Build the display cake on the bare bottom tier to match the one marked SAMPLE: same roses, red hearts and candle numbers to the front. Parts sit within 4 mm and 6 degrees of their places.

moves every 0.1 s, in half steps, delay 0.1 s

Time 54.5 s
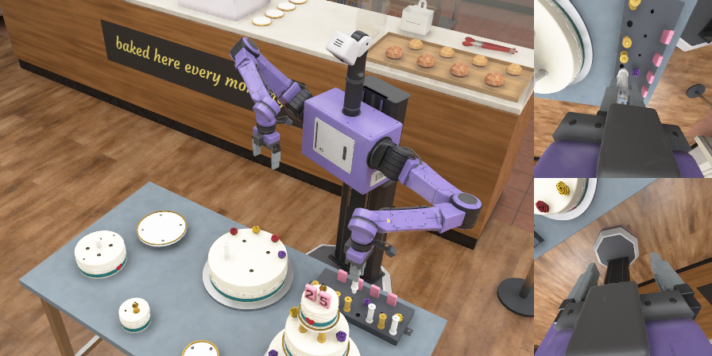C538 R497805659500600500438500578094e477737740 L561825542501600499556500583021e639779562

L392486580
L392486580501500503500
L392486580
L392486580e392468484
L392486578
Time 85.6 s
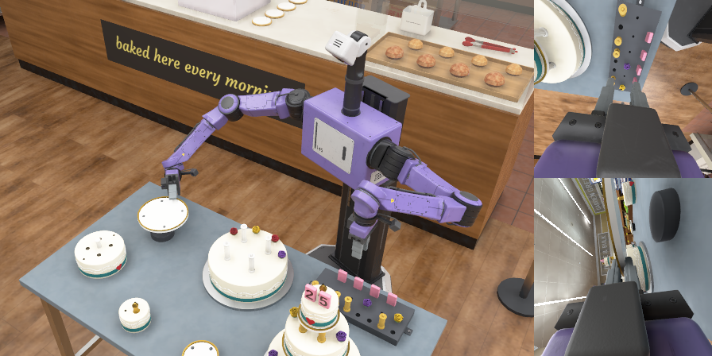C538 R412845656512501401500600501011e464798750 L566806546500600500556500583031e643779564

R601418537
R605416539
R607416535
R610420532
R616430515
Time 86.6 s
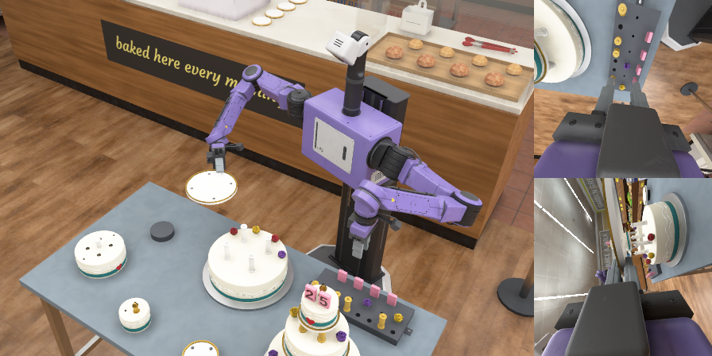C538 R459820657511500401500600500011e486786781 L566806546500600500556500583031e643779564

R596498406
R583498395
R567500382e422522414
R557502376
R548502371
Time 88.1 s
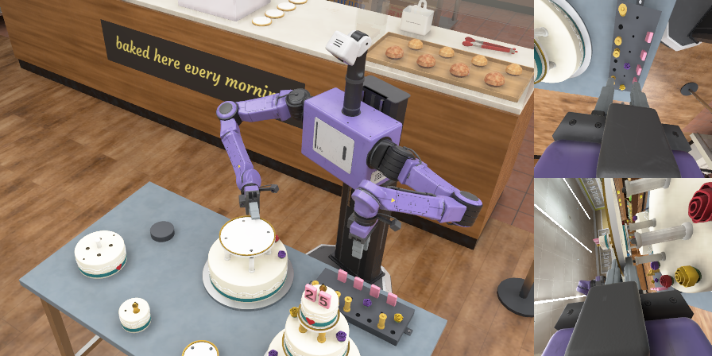C538 R487825602512501401500600501011e461803734 L566806546500600500556500583031e643779564

hold
hold
hold
R500498500497500501500
hold
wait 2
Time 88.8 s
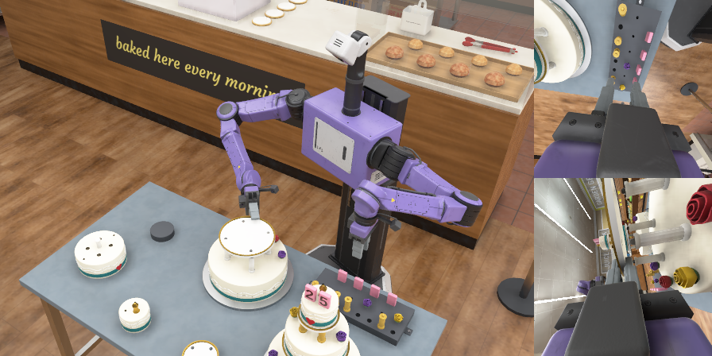C538 R487825601512500401500600500011e461803734 L566806545500600500556500583031e643779564

R501506503
R504514506
R504520506
R502520505498500499500
R501516503
R502514501
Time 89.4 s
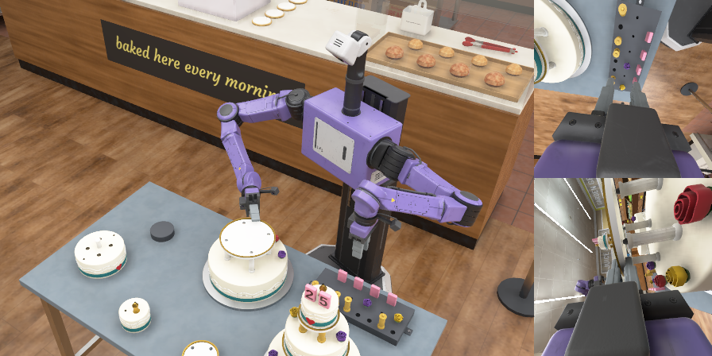C538 R488829602512500401500600500011e461805735 L566806546500600500556500583031e643779564

hold
hold
hold
R500502500500500500511
hold
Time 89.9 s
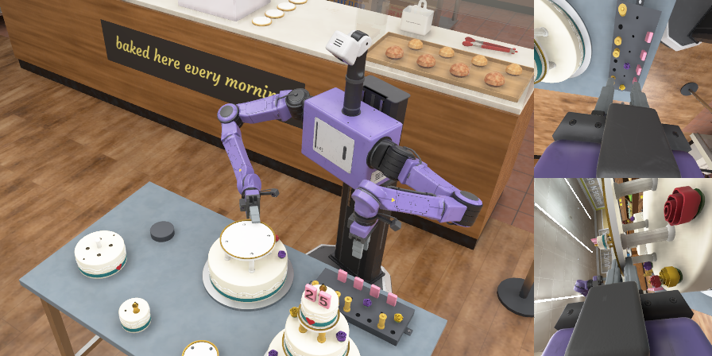C538 R488830602512500401500600500011e461805735 L566806546500600500556500583031e643779564

hold
hold
R500498506
R498498516
R495500535
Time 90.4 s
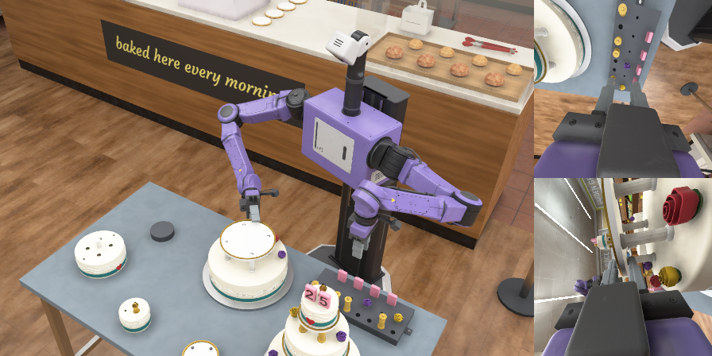C538 R488830603512500401500600500022e462806735 L566806546500600500556500583031e643779564

R495500552
R494494560
R495484558
R494466549
R495446541
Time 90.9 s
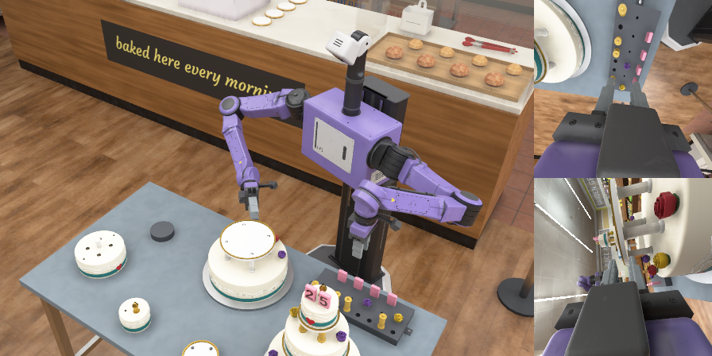C538 R486829614512500401500600500022e463802745 L566806546500600500556500583031e643779564

R496436533
R500444523
R501462515
hold
hold
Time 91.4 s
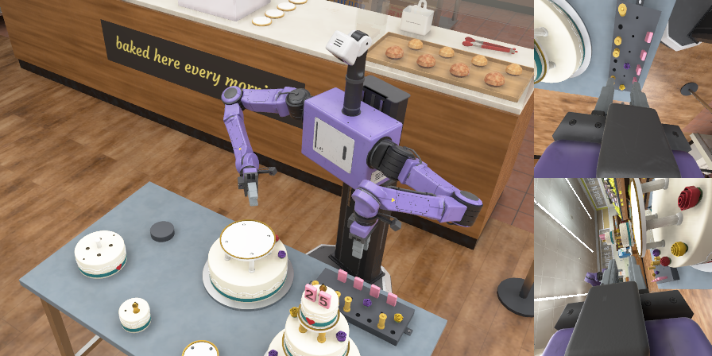C538 R486818620512500401500600500022e465796754 L566806546500600500556500583031e643779564

hold
hold
B504500494
B511500483
B520499469
R492504499501500498500 L492502499 B528499458
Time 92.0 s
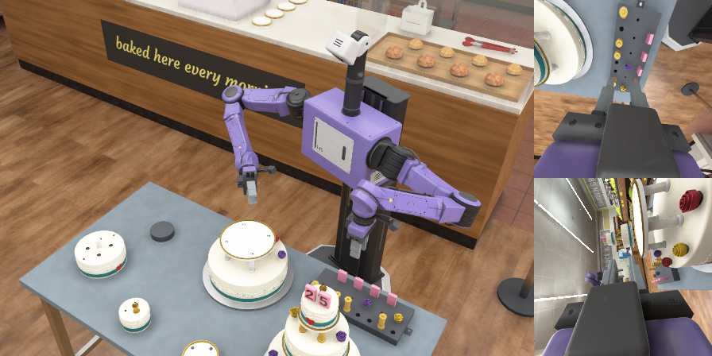C538 R482817621509500400499600499022e465796756 L561806545500600500558500581031e634779559

L492502499501502498500 B536498448
B542498439
R497500501 L496500500 B547497430
B550497425
B553496420
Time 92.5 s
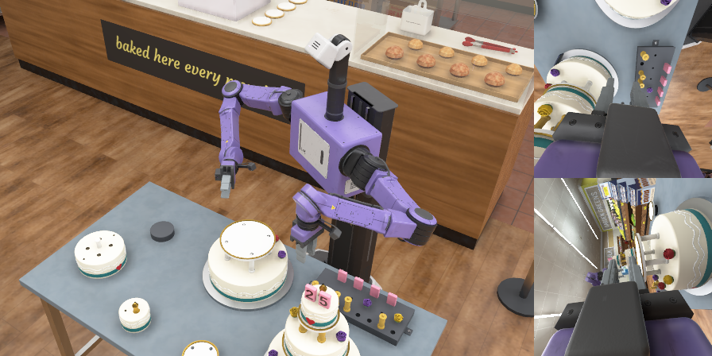C538 R457818631491500400500600500022e465796766 L519806541500600500573500569031e598779543

B554496419
B554496419
R501500503 B552496422
B549496426
B545497433
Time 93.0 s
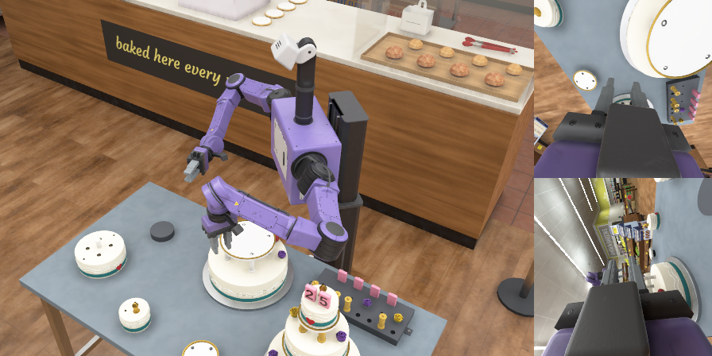C538 R419818658460500408500600500022e471796786 L450806553501600500590499543031e520778530

B540497443
R503498499 B533498452
B525499463
L505498498 B517499476
L508498497 B509499487
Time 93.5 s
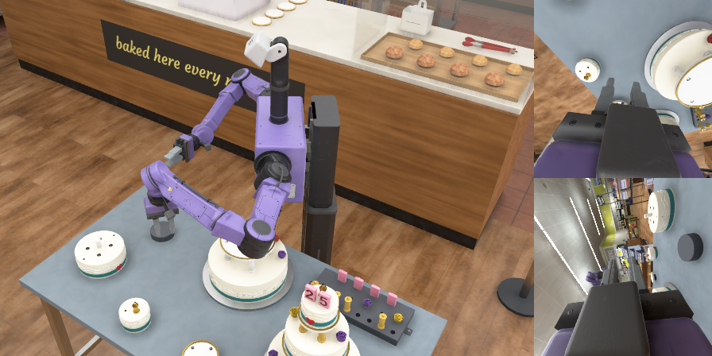C538 R402818678445500417500600500022e475796793 L414806570501600500597499526031e483778534

R503498497
hold
hold
L500500500
hold
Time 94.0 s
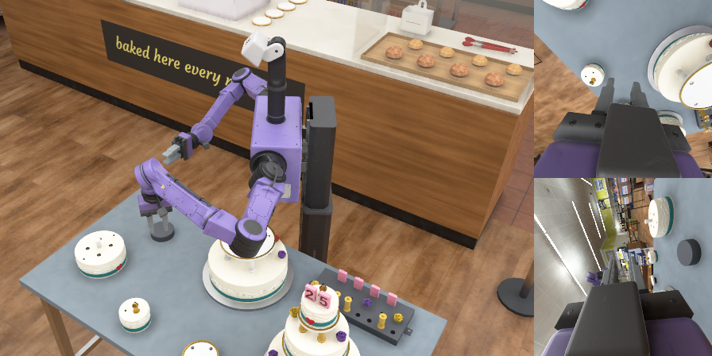C538 R401818679444500417500600500022e474796794 L412806571500600500597500525031e482779534

hold
hold
L500502506500500500512 B500500500
L495504513499502502500
L474516522499506502500
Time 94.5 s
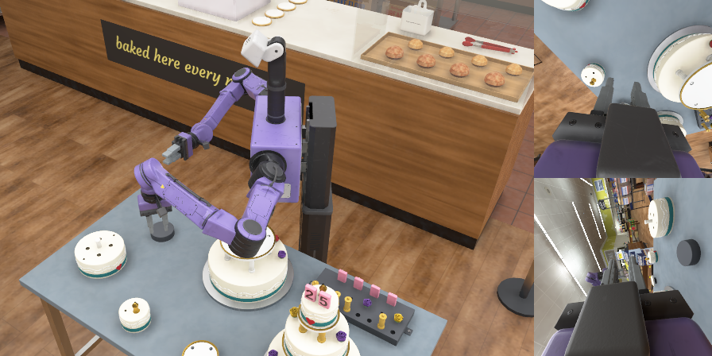C538 R401818679443500418500600500022e475796794 L412806571500600500597500525044e482779534

L451528528500512500500
L425542538500516500500
L408550544502520501500
L398556548501524503500
L395558549501524503500
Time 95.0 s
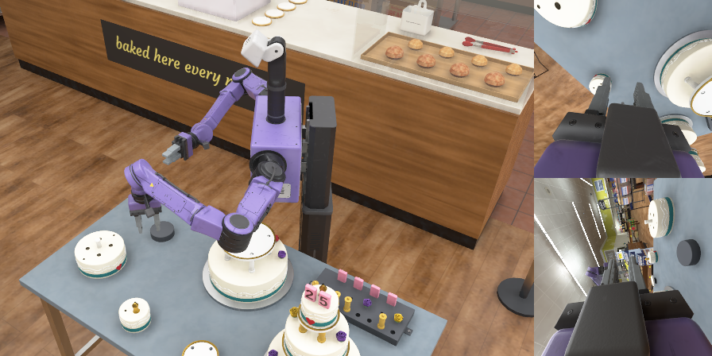C538 R401818679443500418500600500022e475796794 L401812577501600500599499516043e472776537

L394558551499524502500e405504551
L394558551499524502500
L394558551501524503500
L394558551501524503500
L394558551501524503500
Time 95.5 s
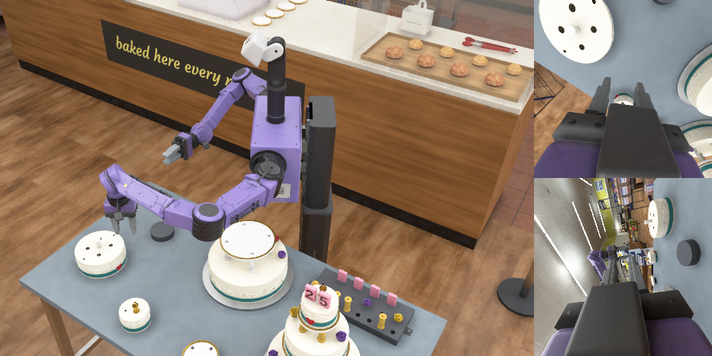C538 R401818679443500418500600500022e475796794 L377826589501600500600499497043e448776551

L394558551501524503500
L398556546500522504500e423530593
L408550544499520504500e436534593
L429540535499516504500
L452526524499512502500
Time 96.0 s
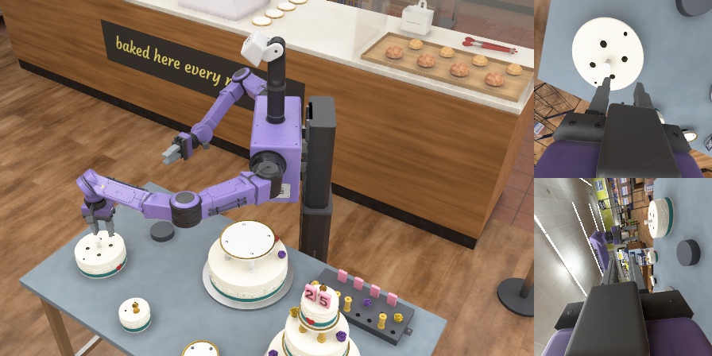C538 R401818679443500418500600500022e475796794 L357837598501600500598499482043e435781567

L473514513
hold
hold
hold
L500500500
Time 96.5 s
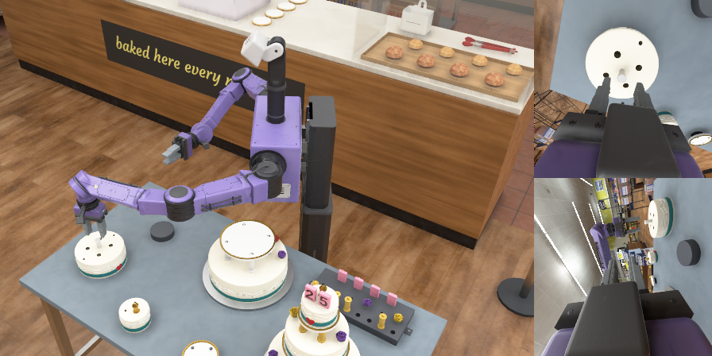C538 R401818679443500418500600500022e475796794 L351840601500600500597500476043e430783575

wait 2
L498514499
L498532499500502500500
L497556501
L496568500499502502482
L498566499
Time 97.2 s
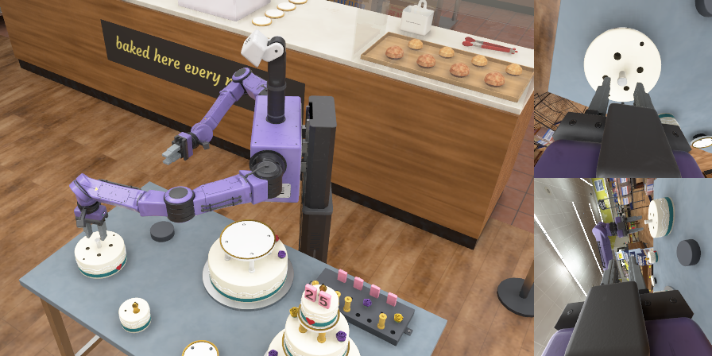C538 R401818679443500418500600500022e475796794 L350846601500600500597499476043e430786577

L498554499
L500536500502500501500
L500522500
L500512500
hold
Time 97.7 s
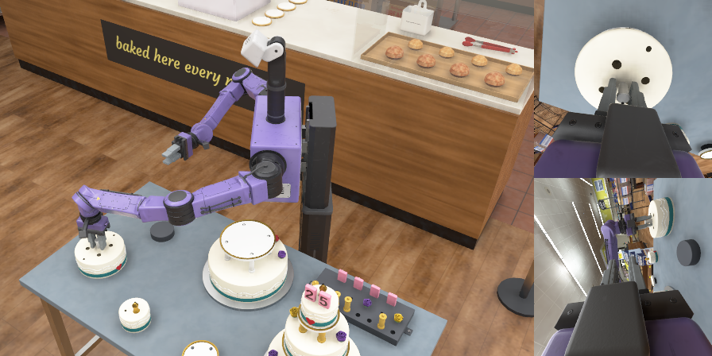C538 R401818679443500418500600500022e475796794 L350856601500600500597500475025e430789577

hold
hold
L500504500500500500474
hold
hold
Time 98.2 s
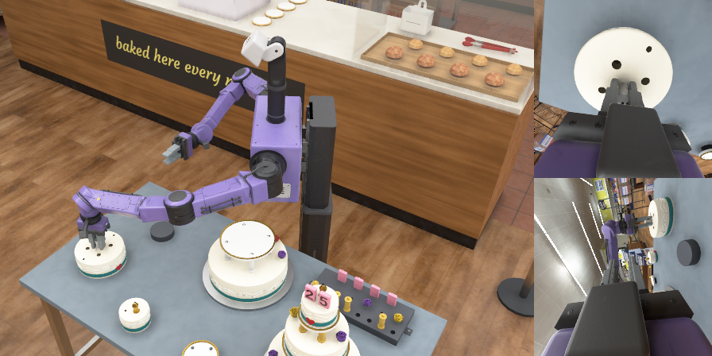C538 R401818679443500418500600500022e475796794 L350856601500600500597500475019e430789577

hold
L500498500
L500486500e501500496
L500466500e500492496
L500440500e500480494
L502416501e498466493
L502396501e503458493
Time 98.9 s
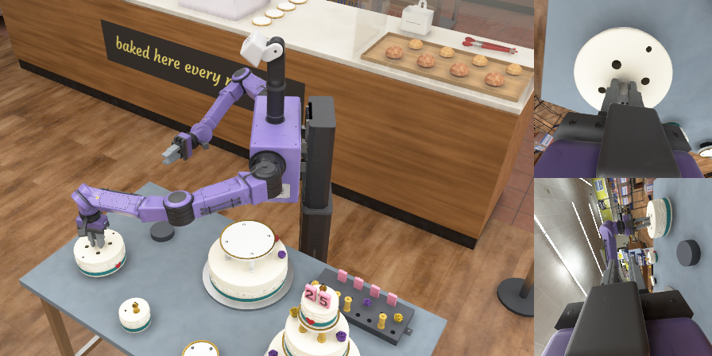C538 R401818679443500418500600500022e475796794 L350850601500600500597500475019e430787576

L502386501
L502378501
L502374501
L502372501
L502376501500498500500e498448521
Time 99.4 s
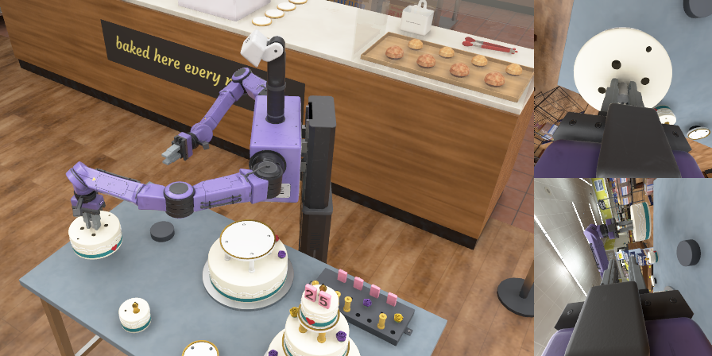C538 R401818679443500418500600500022e475796794 L350826601500600500597500475019e430775576

L502384501e500456523
L502402501
L502426501
L502454501
L502476501
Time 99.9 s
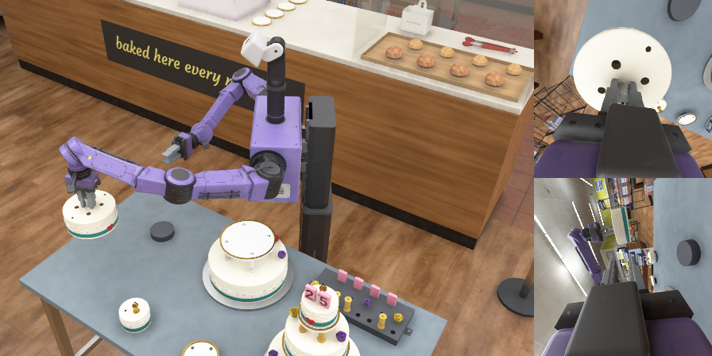C538 R401818679443500418500600500022e475796794 L350807601500600500597500476019e430769580

hold
hold
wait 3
L502494501
hold
hold
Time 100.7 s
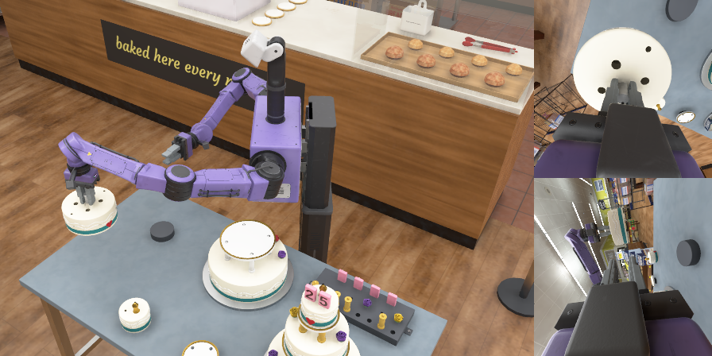C538 R401818679443500418500600500022e475796794 L350804601500600500597500476019e430767581

hold
hold
B496500506
B488500517
B479499531
R508496497 L510492495 B472499544
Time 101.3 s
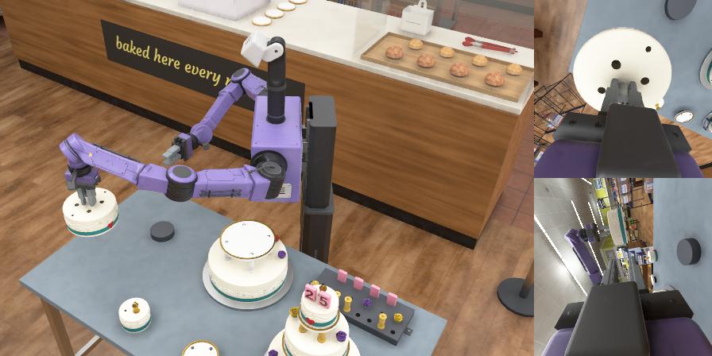C538 R402818677445500416500600500022e474796793 L353804598500600500598500478019e434767579

B465498554
R503498497 L505496498 B458498562
L503496497 B453497570
B449497576
B447496580
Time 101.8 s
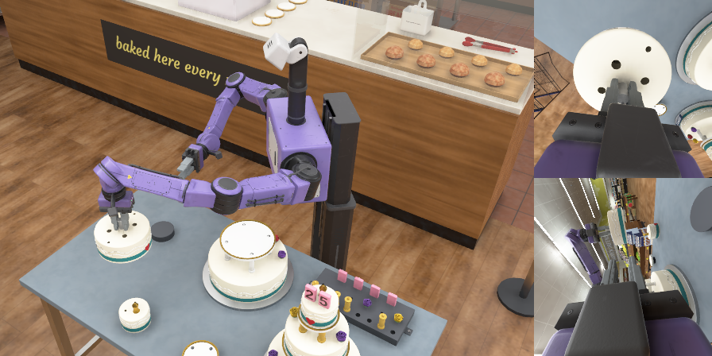C538 R421818654463500407500600500022e468796782 L389804567500600500600500498019e471767565

B446496581
B448496580
B450496575
R499500502 B453497570
R499500502 B458497563
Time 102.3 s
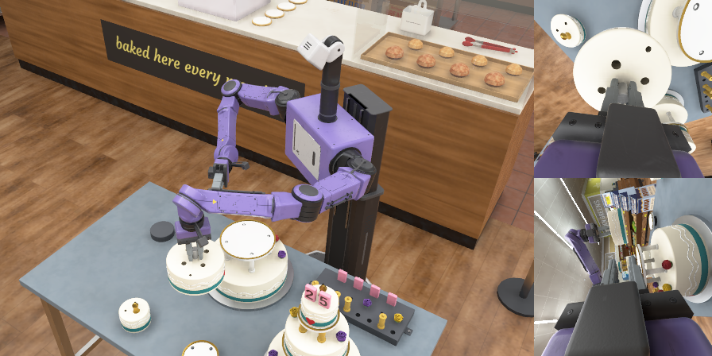C538 R456818630491500400500600500022e464796766 L450804537500600500596500527019e529767558

B464498554
B471498543
L495498502 B479499530
R497502503 L494498504 B488499518
R495502502
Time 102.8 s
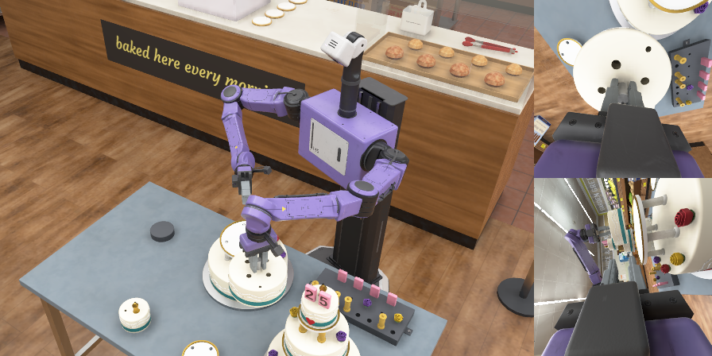C538 R481818620509500400500600500022e464796755 L492804528499600500590500544019e566767563

R495502502 L493498502
L496498500
hold
hold
hold
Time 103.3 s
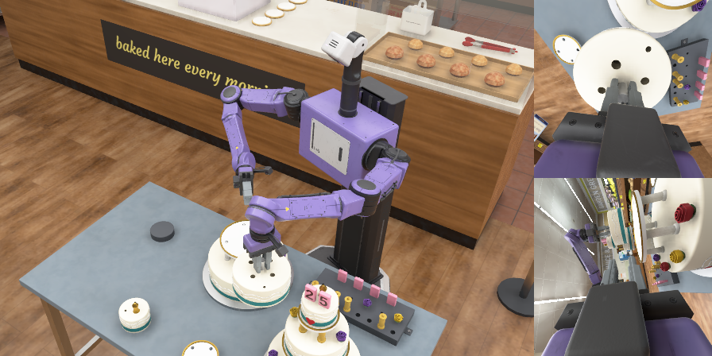C538 R481818620510500400500600500022e464796755 L493804528500600500590500544019e567767564

hold
hold
L504496500500498500500 B500500500
L507496503500492500500
L503496525500484500500
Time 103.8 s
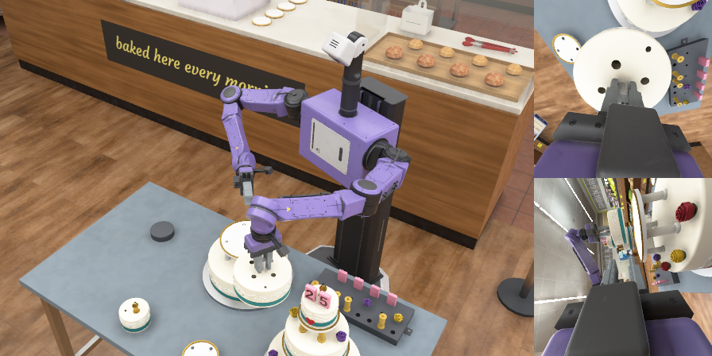C538 R481818620510500400500600500022e464796755 L493804528500600500589500545019e567767563

L493494551500476500500
L483492582500468500500
L479492599500460500500
L477490609500456500500e506482502
L476492611501454498500e496480509
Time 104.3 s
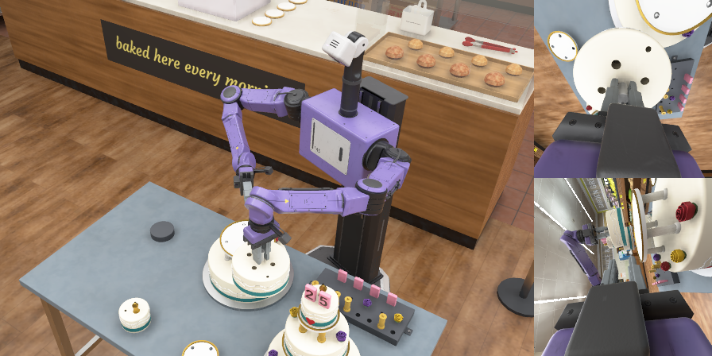C538 R482818620510500400500600500022e464796755 L491803541500600500577501564019e571764562

L475492610501454498500
L475492610502454501500
L474490612502454501500
L476492613502454501500
L477492609500456500500e474472529
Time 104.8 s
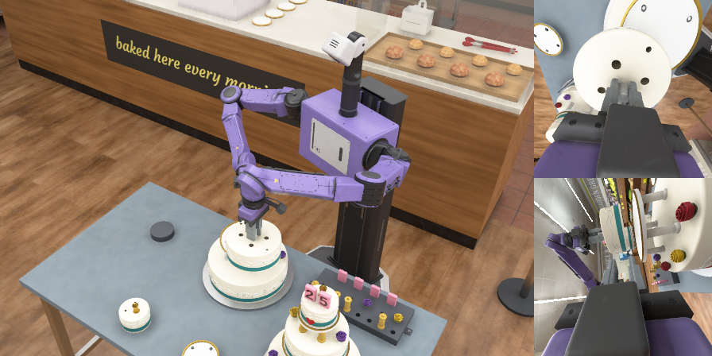C538 R482818620510500400500600500022e464796755 L486803562500600500554500584019e570759565

L478494601500458500500
L481502583500466500500
L486512563500474500500
L492524538500484500500
L497528518
